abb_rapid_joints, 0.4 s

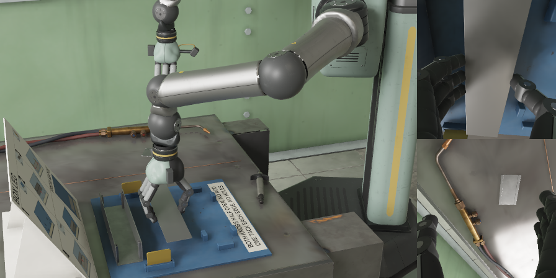R joints 110 6 -112 82 -73 22 76, 559 -3 653, 0 0 -100, 0 100 0, 126, tips 0 -75 145, 23 74 147, 0 74 147, -23 74 147. L joints 82 69 -97 91 -74 -4 135, 493 473 512, 3 1 -100, -92 -39 -3, 55, tips 0 39 145, 23 -34 147, 0 -34 147, -23 -34 147. Torso joints 405. Base. Camera 238 1800 1330, 10 -90 -42, -99 -11 -1
T_ROB_R: MoveAbsJ [109.7,5.6,-112.4,81.8,-72.5,22.2,75.8], vmax, fine, tool0;
T_ROB_R: g_MoveTo 126.1;
T_ROB_R: Set_thumb [0.0,-75.3,145.1];
T_ROB_R: Set_index [23.0,73.6,146.7];
T_ROB_R: Set_middle [0.0,73.6,146.7];
T_ROB_R: Set_ring [-23.0,73.6,146.7];
T_ROB_L: MoveAbsJ [82.0,69.1,-96.7,91.0,-74.4,-4.3,134.8], vmax, fine, tool0;
T_ROB_L: g_MoveTo 55.3;
T_ROB_L: Set_thumb [0.0,39.2,144.7];
T_ROB_L: Set_index [23.0,-33.5,146.6];
T_ROB_L: Set_middle [0.0,-33.7,146.9];
T_ROB_L: Set_ring [-23.0,-34.0,146.8];
Set_torso [405.3];
Set_base [0.0,0.0,0.0];

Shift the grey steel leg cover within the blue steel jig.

T_ROB_R: MoveAbsJ [109.7,5.7,-112.4,81.8,-72.5,22.2,75.8], vmax, fine, tool0;
T_ROB_L: MoveAbsJ [79.1,68.3,-97.3,89.5,-71.0,-5.2,133.8], vmax, fine, tool0;
T_ROB_L: g_MoveTo 40.4;
T_ROB_L: Set_thumb [0.0,30.5,143.2];
T_ROB_L: Set_index [23.0,-28.9,146.4];
T_ROB_L: Set_middle [0.0,-29.1,146.4];
T_ROB_L: Set_ring [-23.0,-29.2,146.3];
